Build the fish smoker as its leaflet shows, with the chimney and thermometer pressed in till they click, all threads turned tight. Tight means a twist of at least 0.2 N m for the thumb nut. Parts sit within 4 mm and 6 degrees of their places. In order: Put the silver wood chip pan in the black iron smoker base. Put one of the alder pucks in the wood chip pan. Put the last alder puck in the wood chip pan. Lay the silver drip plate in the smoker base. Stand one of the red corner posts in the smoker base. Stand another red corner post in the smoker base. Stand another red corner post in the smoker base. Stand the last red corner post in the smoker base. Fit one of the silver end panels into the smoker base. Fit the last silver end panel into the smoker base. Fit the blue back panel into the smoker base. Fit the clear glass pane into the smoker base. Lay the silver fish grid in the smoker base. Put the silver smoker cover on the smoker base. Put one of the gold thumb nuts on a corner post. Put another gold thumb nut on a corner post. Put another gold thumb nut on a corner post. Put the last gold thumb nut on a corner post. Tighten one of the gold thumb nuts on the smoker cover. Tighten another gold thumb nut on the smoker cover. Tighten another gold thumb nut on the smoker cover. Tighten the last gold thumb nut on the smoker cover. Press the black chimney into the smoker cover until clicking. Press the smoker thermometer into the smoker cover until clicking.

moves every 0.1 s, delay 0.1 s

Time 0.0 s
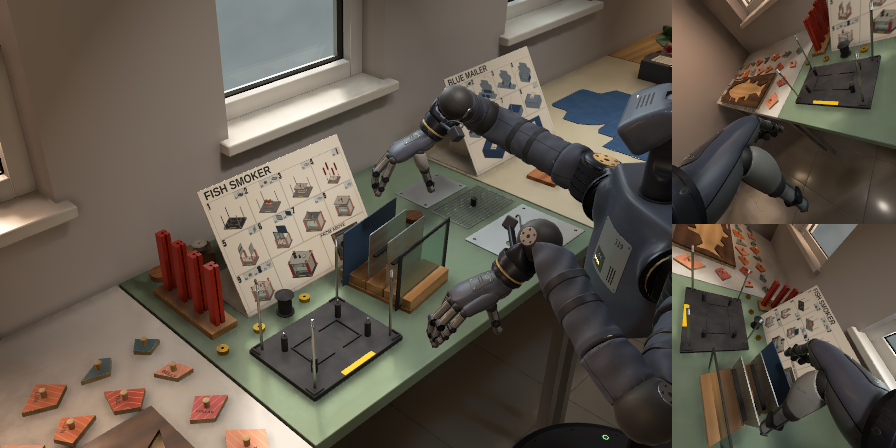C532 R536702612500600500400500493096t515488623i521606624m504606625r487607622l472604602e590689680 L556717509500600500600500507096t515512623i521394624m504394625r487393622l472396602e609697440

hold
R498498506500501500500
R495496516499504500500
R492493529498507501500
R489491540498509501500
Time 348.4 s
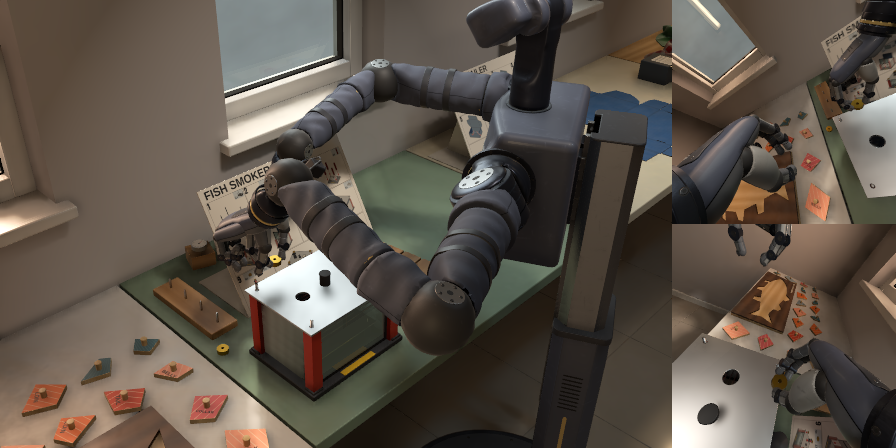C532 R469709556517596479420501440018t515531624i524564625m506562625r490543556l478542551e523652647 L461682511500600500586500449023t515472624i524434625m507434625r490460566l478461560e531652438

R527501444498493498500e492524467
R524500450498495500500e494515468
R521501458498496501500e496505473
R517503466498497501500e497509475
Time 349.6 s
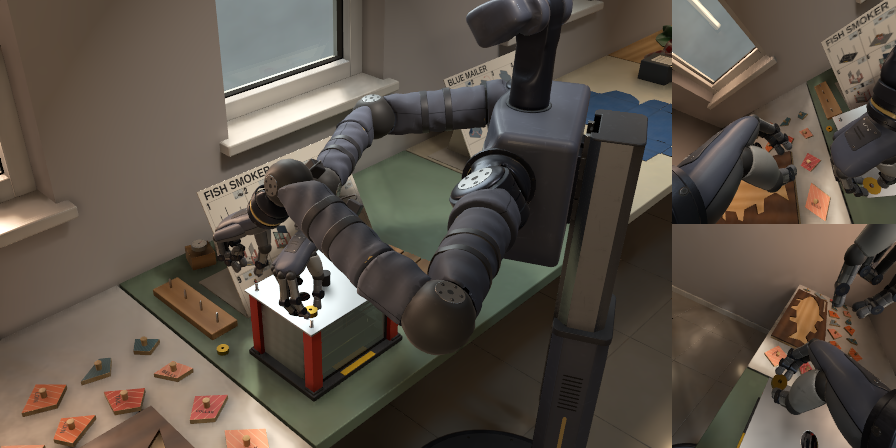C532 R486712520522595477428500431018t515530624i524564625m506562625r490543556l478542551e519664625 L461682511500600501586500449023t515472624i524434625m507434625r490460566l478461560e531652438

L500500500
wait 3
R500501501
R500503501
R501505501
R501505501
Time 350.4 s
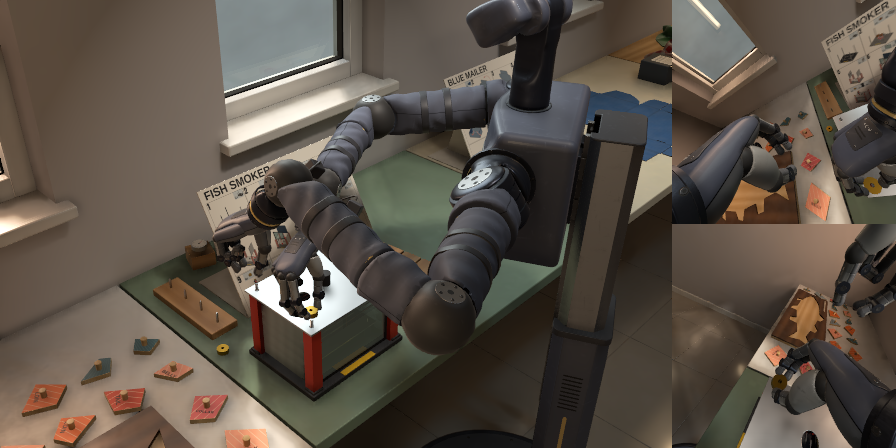C532 R486713520522595477428500431018t515530624i524564625m506562625r490543556l478542551e519665625 L461682511500600501586500449023t515472624i524434625m507434625r490460566l478461560e531652438

R500504501
R500504501
R500505500
R500505500
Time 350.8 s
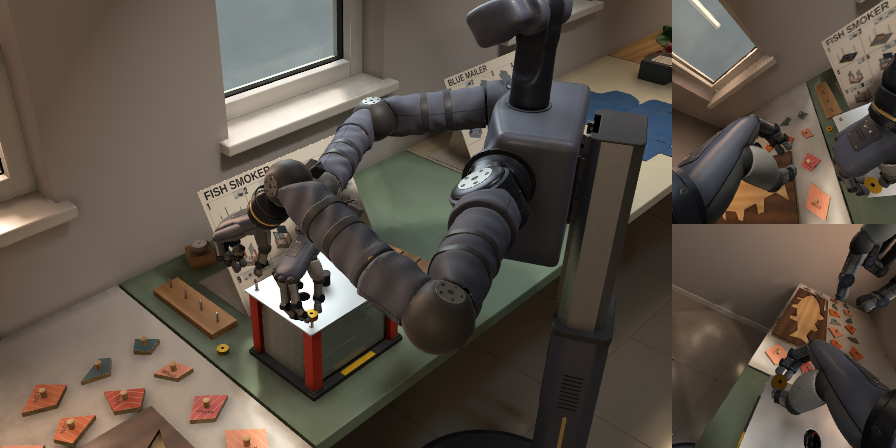C532 R486715521522595478428500431018t515530624i524564625m506562625r490543556l478542551e519666625 L461682511500600501586500449023t515472624i524434625m507434625r490460566l478461560e531652438

R500504500
R500504500
R501504500
R501504500e501507499
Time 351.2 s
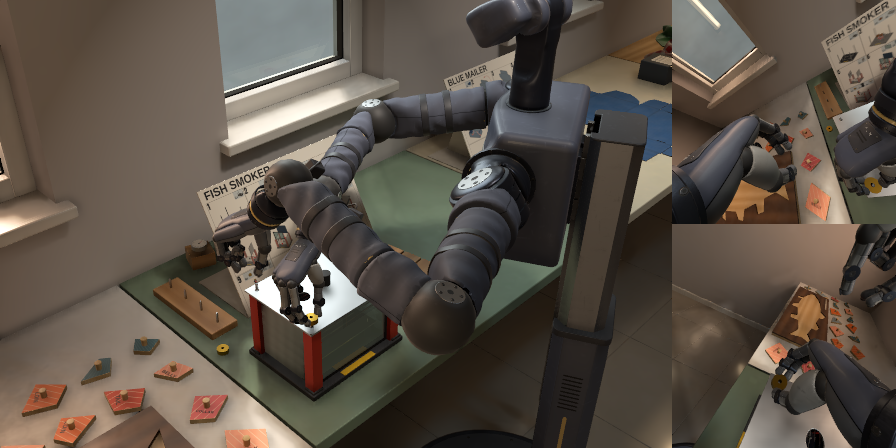C532 R486717521522595477428500431018t515530624i524564625m506562625r490543556l478542551e520667625 L461682511500600501586500449023t515472624i524434625m507434625r490460566l478461560e531652438

Re501507499
Rt502509498m500498500
R500501500
hold
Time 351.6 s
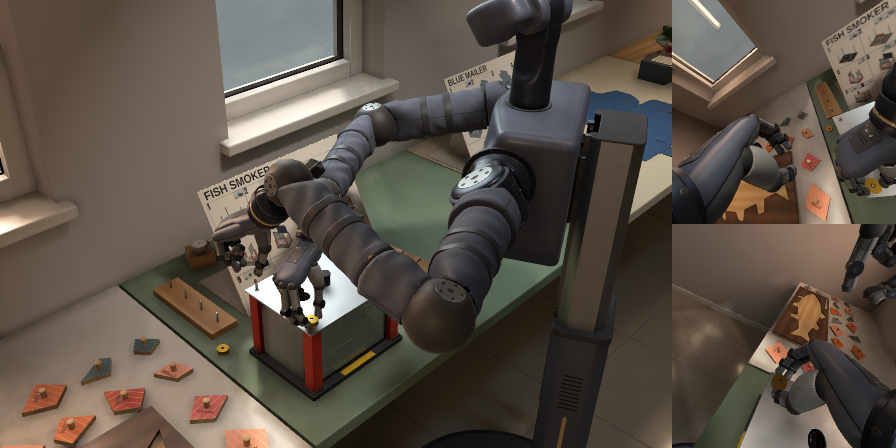C532 R486718521521595477428500431018t515530624i524564625m506562625r490543556l478542551e520669625 L461682511500600501586500449023t515472624i524434625m507434625r490460566l478461560e531651438

Rt501508498i499495499
Rt500503500i500498500m500499500
Rt500499500i500501500m500501500
Rt500498500i500502500m500502500
Rt500497500i500504500m500504500
Rt500496500i500504500m500505500
Rt500495500i500504500m500506500r500498504l500498504
Rr500499503l500499503
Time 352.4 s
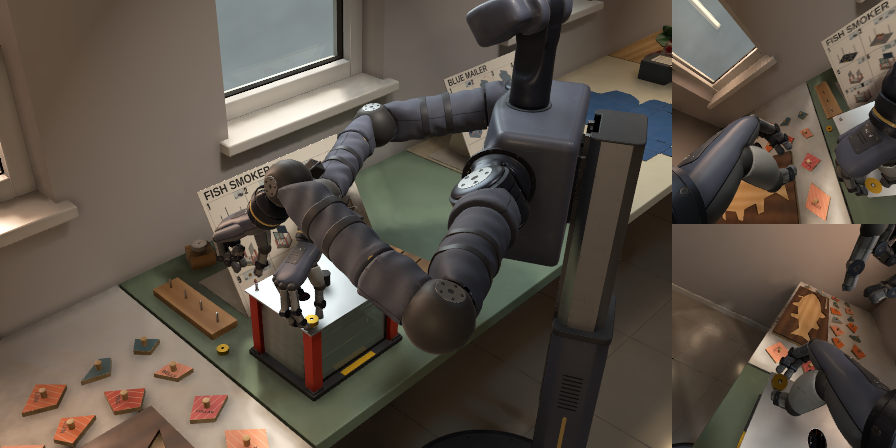C532 R486718521522595478428500431025t515526625i524568625m506566625r490543556l478542551e520669625 L461682511500600501586500449023t515472624i524434625m507434625r490460566l478461560e531652438

Rr500498507l501498506
Rr500500504
Rr500500504l500500503
Rr500500502l500500502
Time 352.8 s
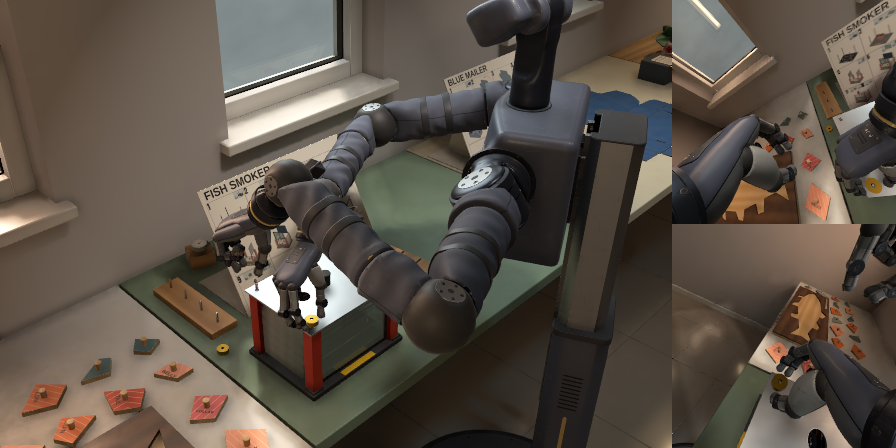C532 R486718521522595477428500431032t515523625i524570625m506570625r490541562l479539557e520669625 L461682511500600501586500449023t515472624i524434625m507434625r490460566l478461560e531651438

Rr500500502l500500502
hold
R500499501r500499501
R500498500r500499501
R500496500
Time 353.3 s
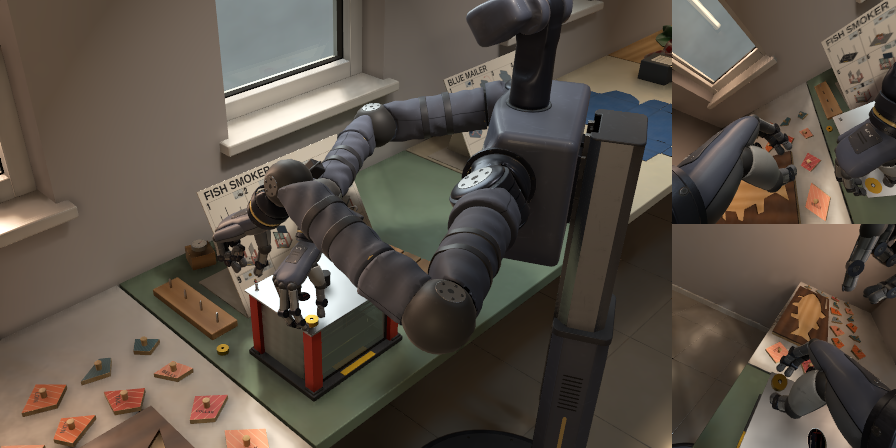C532 R486718521522595477428500431032t515523625i524570625m506570625r490541565l478539559e520669625 L461682511500600501586500449023t515472624i524434625m507434625r490460566l478461560e531651438

R501493500r500500501
R501491501
R500489501
R500488500
